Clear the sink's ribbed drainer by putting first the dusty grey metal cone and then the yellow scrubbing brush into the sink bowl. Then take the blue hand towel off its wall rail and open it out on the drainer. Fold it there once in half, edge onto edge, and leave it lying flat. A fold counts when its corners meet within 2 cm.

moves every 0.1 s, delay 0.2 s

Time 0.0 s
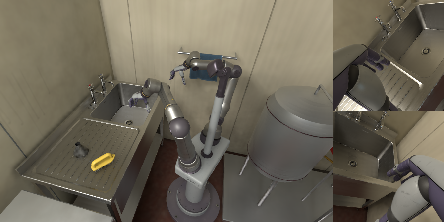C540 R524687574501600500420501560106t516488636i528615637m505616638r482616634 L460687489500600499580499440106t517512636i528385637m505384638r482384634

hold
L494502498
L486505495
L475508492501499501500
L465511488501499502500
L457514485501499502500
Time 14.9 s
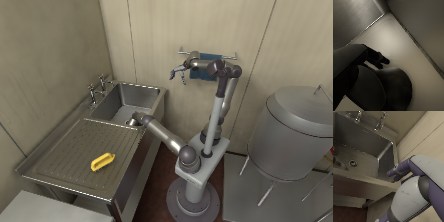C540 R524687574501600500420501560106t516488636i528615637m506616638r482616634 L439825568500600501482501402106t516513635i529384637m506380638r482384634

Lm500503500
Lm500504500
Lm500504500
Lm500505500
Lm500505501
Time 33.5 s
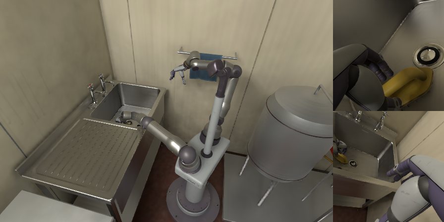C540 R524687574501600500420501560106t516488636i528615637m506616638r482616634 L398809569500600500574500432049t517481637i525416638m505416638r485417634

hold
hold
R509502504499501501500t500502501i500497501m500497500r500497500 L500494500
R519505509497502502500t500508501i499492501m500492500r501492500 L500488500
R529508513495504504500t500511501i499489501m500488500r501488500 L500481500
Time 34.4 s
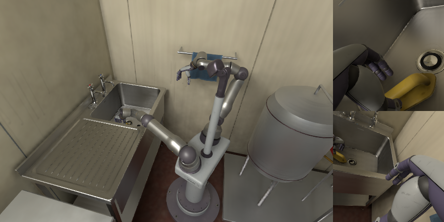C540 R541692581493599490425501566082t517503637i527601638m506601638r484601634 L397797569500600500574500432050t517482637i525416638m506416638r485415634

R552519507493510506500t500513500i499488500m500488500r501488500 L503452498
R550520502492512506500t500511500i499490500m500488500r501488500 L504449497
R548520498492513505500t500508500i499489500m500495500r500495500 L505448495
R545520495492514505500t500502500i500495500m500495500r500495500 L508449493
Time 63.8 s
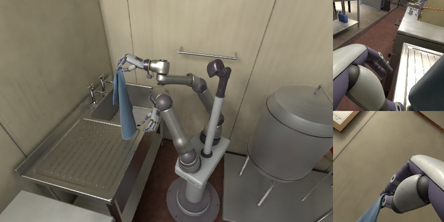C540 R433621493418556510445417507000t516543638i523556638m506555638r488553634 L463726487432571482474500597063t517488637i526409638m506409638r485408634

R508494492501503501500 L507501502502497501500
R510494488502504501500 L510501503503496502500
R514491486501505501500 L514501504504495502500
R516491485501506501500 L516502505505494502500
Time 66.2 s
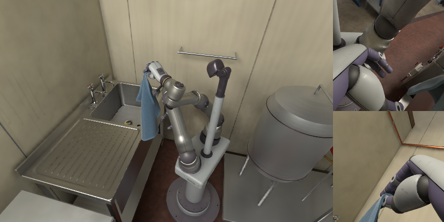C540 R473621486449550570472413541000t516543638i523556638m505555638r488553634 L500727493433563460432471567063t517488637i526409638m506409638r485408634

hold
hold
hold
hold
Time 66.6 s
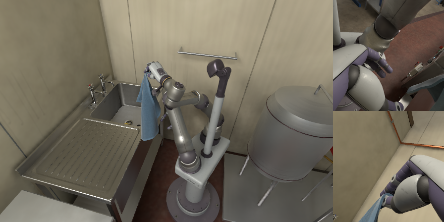C540 R473622486450550571472413541000t516543638i523556638m506555638r488553634 L500727493433563460432471567063t517488637i526409638m506409638r485408634

hold
hold
hold
hold
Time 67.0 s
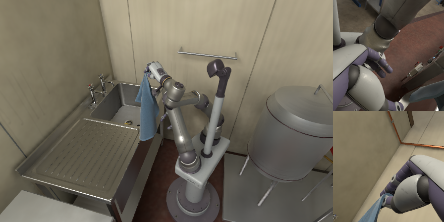C540 R473622486450550571472413541000t516543638i523556638m506555638r488553634 L500727493433563460432471567063t517488637i526409638m505409638r485408634

hold
hold
hold
hold
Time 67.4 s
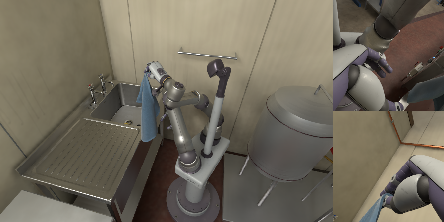C540 R473622486450550571472413541000t516543638i523556638m505555638r488553634 L500727493433563460432471567063t517488637i526409638m505409638r485408634

hold
hold
hold
hold
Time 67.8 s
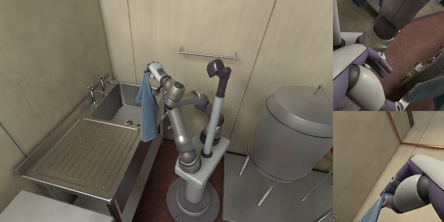C540 R473622486450550571472413541000t516543638i523556638m506555638r488553634 L500727493433563460432471567063t517488637i526409638m506409638r485408634

hold
hold
hold
hold
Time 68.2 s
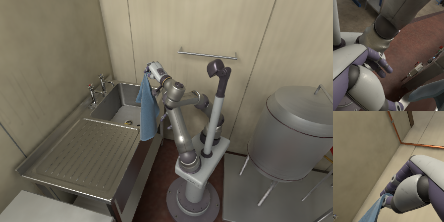C540 R473622486450550571472413541000t516543638i523556638m505555638r488553634 L500727493433563460432471567063t517488637i526409638m506409638r485408634

hold
hold
hold
hold
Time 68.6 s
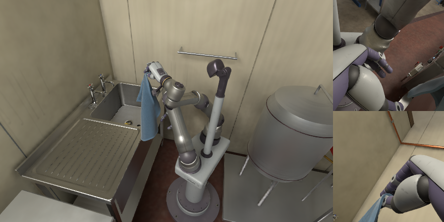C540 R473622486450550571472413541000t516543638i523556638m506555638r488553634 L500727493433563460432471567063t517488637i526409638m505409638r485408634

hold
hold
hold
hold
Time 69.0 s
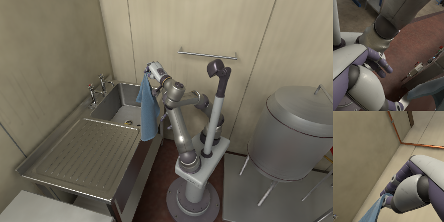C540 R473622486450550571472413541000t516543638i523556638m505555638r488553634 L500727493433563460432471567063t517488637i526409638m505409638r485408634

hold
hold
hold
hold
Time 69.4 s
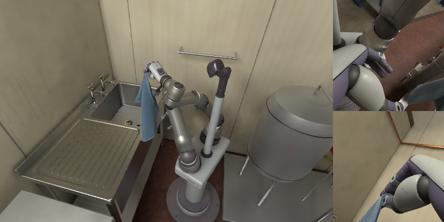C540 R473622486450550571472413541000t516543638i523556638m505555638r488553634 L500727493433563460432471567063t517488637i526409638m505409638r485408634

hold
hold
hold
hold
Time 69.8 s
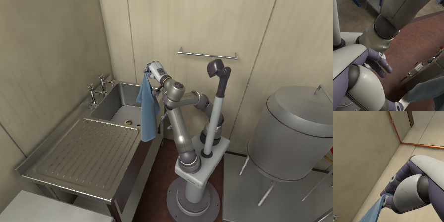C540 R473622486450550571472413541000t516543638i523556638m505555638r488553634 L500727493433563460432471567063t517488637i526409638m505409638r485408634

hold
hold
hold
hold
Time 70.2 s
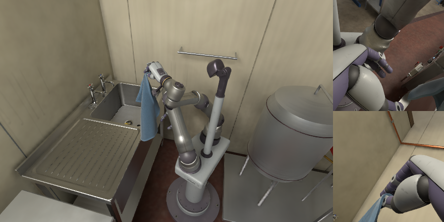C540 R473622486450550571472413541000t516543638i523556638m506555638r488553634 L500727493433563460432471567063t517488637i526409638m506409638r485408634

hold
L492503499497500499500
L484506496493500498500
L479508493490501498500
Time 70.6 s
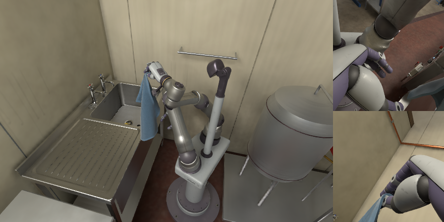C540 R473622486450550571472413541000t516543638i523556638m506555638r488553634 L499727493433563459432472568063t517488637i526409638m505409638r485408634

L478508490489501498500
L478507488489501497500
L480506486491501497500
L485504487495501499500
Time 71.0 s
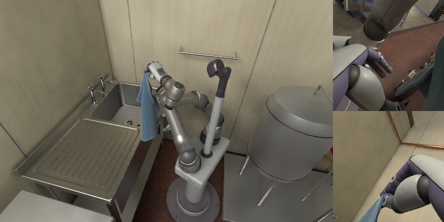C540 R473622486450550570472413541000t516543638i523556638m506555638r488553634 L490731488435558451432486572063t517488637i526409638m505409638r485408634

L490502489
L494501493
L497500496500500500500
L499500498
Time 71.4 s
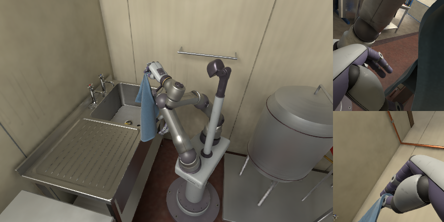C540 R473622486450550570472413541000t516543638i523556638m506555638r488553634 L485732483436557449433490573063t517488637i526409638m506409638r485408634

hold
hold
hold
hold
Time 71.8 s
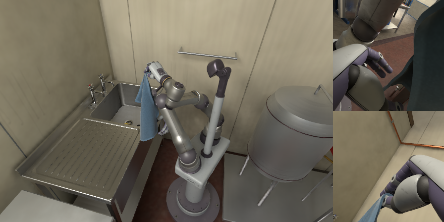C540 R473622486450550571472413541000t516543638i523556638m506555638r488553634 L484732483436557449433490573063t517488637i526409638m506409638r485408634

hold
hold
hold
hold
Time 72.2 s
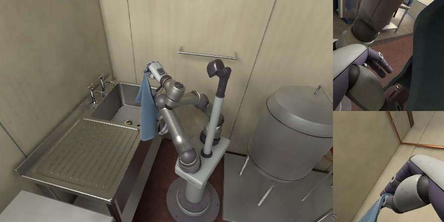C540 R473622486450550571472413541000t516543638i523556638m505555638r488553634 L484732483436557449433490573063t517488637i526409638m506409638r485408634

hold
hold
hold
hold
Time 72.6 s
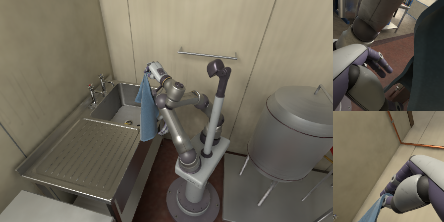C540 R473622486450550571472413541000t516543638i523556638m505555638r488553634 L484732483436557449433490573063t517488637i526409638m506409638r485408634

hold
hold
hold
hold
hold
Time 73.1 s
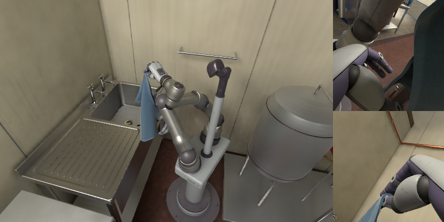C540 R473622486450550571472413541000t516543638i523556638m506555638r488553634 L484732483436557449433490573063t517488637i526409638m506409638r485408634

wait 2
L500499500
L500497500t500497500i500503500m500502500r500503500
Lt500494500i500505500m500505500r500505500
hold
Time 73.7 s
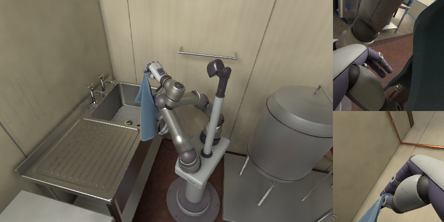C540 R473622486450550571472413541000t516543638i523556638m505555638r488553634 L484731483436557449433490573063t517488637i526409638m506409638r485408634

Lt500495500i500505500m500505500r500505500
Lt500496500i500505500m500505500r500505500
Lt500496500i500505500m500505500r501506500
Lt500496500i500505500m500504500r501506500
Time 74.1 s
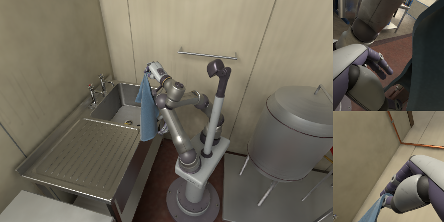C540 R473622486450550571472413541000t516543638i523556638m506555638r488553634 L484731483436557449433490573050t517482637i525416638m505415638r485415634

Lt500496500i500505500m500504500r501506500
Lt500496500i500505500m500504500r501506500
Lt500496500i500505500m500504500r501506500
Lt500496500i500505500m500504500r501506500
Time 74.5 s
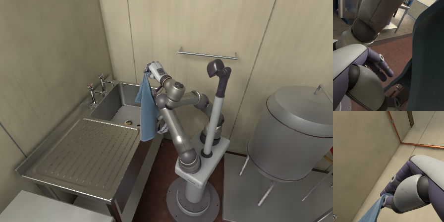C540 R473622486450550571472413541000t516543638i523556638m506555638r488553634 L484731483436557449433490573039t517477637i525422638m506421638r486423634

Lt500495500i500505500m500504500r501506500
Lt499495500i500505500m500504500r501506500
Lt499495500i500505500m500504500r501506500
Lt500495500i500505500m500504500r501506499
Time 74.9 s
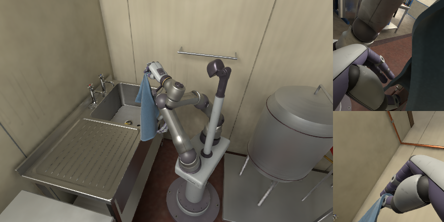C540 R473622486450550571472413541000t516543638i523556638m505555638r488553634 L484731483436557449433490573030t517473637i524427638m505425637r486429634

Lt500495500i500505500m500504500r501506499
Lt500495500i500505500m500504500r501506500
Lt500495500i500505500m500504500
Lt500495500i500505500m500504500r500505500
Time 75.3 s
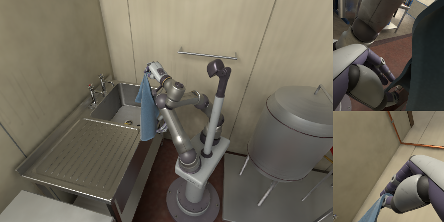C540 R473622486450550571472413541000t516543638i523556638m505555638r488553634 L484731483436557449433490573019t517467637i524433638m505430637r487437633

Lt500495500i500505500m500504500r500505500
Lt500495500i500505500m500504500r500505500
Lt500495500i500505500m500504500r500505500
Lt500495500i500505500m500504500
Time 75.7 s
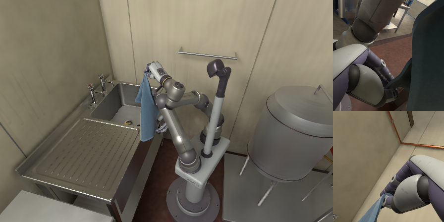C540 R473622486450550571472413541000t516543638i523556638m506555638r488553634 L484731483436557449433490573007t517461637i523439638m506435637r488443634

Lt500494499i499506499m500504500
Lt500493499i499506498m500504500
Lt500495499i500503499m500504500
Lt500497499m500504500
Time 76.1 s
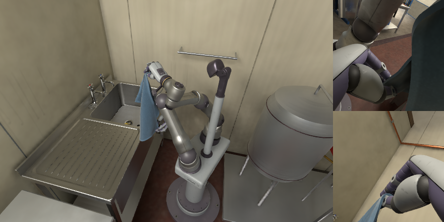C540 R473622486450550571472413541000t516543638i523556638m505555638r488553634 L484731483436557449433490573001t517459638i523442639m505440638r488447634

Lm500505500
Lm500505500
Lt500495499m500500499
Lt501484495i499509497m500502498
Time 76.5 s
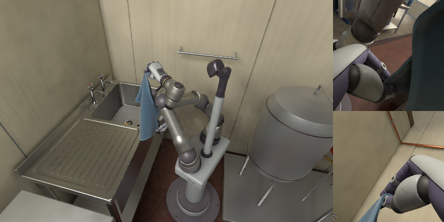C540 R473622486450550571472413541000t516543638i523556638m506555638r488553634 L484731483436557449433490573000t517459638i523442639m505444638r488447634

Lt502473490i499515494m500506496
Lt503467485i498520491m500509495
hold
Lt504469486
